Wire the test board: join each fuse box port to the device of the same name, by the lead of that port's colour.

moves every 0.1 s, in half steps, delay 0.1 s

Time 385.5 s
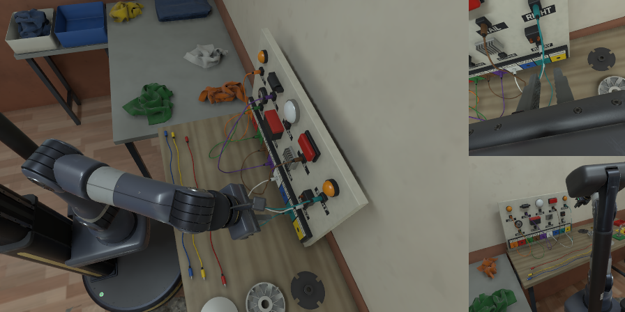C559 R526651302568570523532500405023e407625318

R396522519496466507500
R405532544496466507500
R423538570495466509500
R441540588495466509500
R452542597493466508500
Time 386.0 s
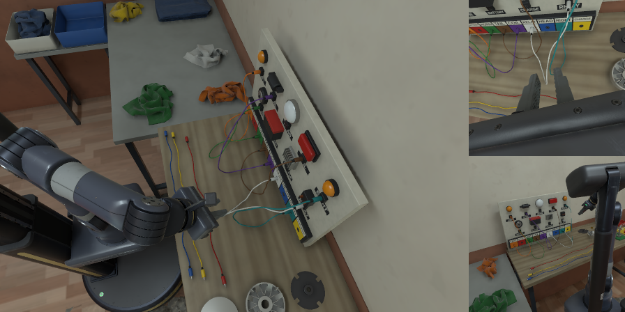C559 R498657307555575537557500418023e392624324

R457542600493466508500
R462542600494466506500
R462542600494466506500
R461542602494468506500
R462542600493468505500
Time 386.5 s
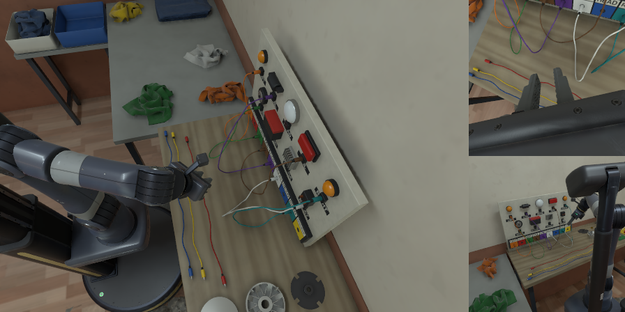C559 R485670336534581548582500442023e383625325

R463542598494468503500
R461542597494468503500
R461540597494468503500
R463540598494468503500
R463542598494468503500
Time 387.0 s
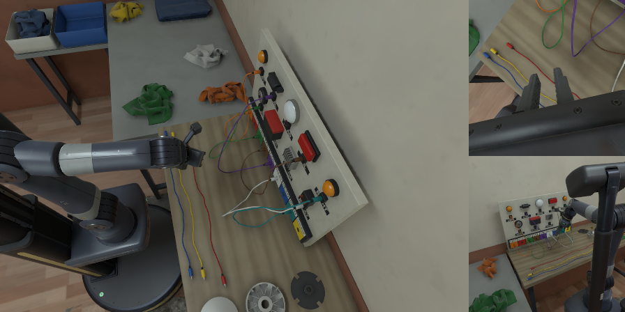C559 R474682363517585549595500469023e382625321

R464542599493468501500
R464540596493468501500
R464542596495468502500
R464546595493468501500
R467554589494470499500
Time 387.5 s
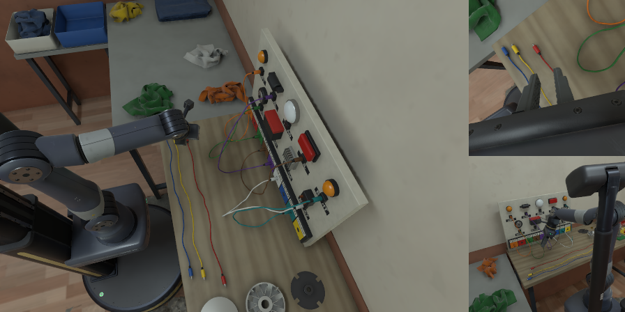C559 R465692386502589546600500496023e392624322

R470568580494472499500
R476576565496474500500
R485572540497484501500
R495556518
R500530504
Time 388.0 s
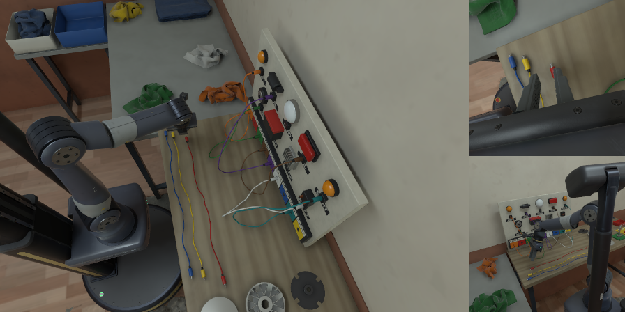C559 R457711408491592539597500523023e405625333

hold
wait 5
R501500498
hold
hold
R501498498
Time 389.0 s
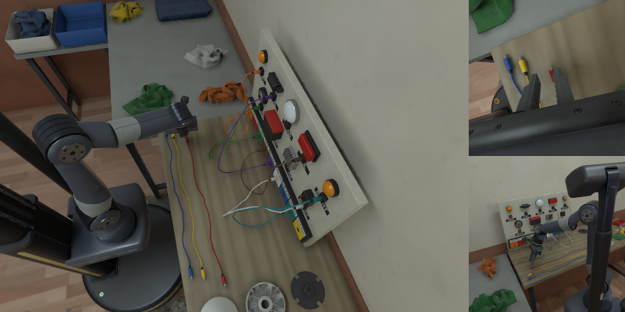C559 R457715409491591539597500523023e406626335

R501500498503500499500
R502506496508498502500
R504514497516496504500
R506522497524494506500
R507528495530494507500
R507530495534492509500
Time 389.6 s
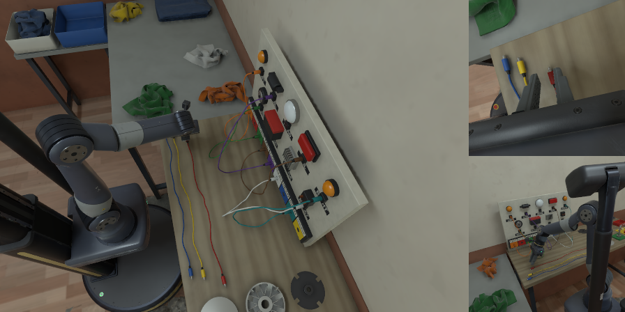C559 R458718408487586549597500525023e408626335

R505530496531494510500
R504526497524496506500
R503520499515498501500
R500520500506498501500
R498520499
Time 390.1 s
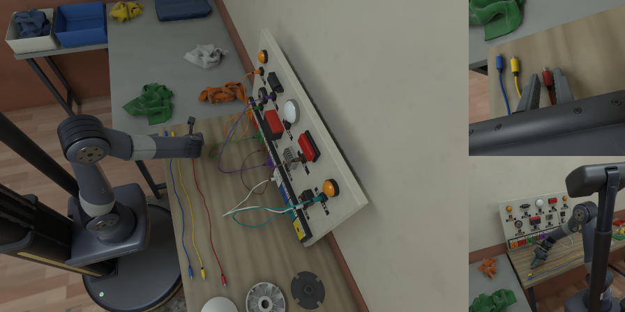C559 R459726408479571567595500530023e417628337

R498512499
hold
hold
R499500497500500500477
hold
hold
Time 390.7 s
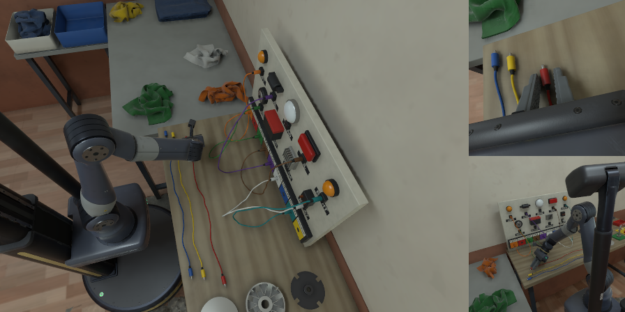C559 R459729408478571567595500531023e419629338

hold
hold
hold
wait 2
R500474500
R500450500500504500500
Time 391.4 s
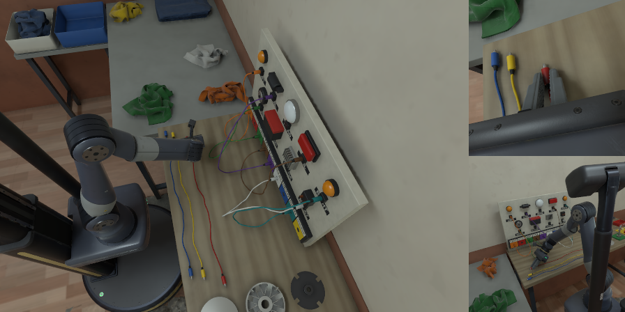C559 R459728408478571567595500531012e419629338

R501444498500516500500
R502450496500530500500
R502454496500536500500
R502456496500538500500
R505456496500538500500
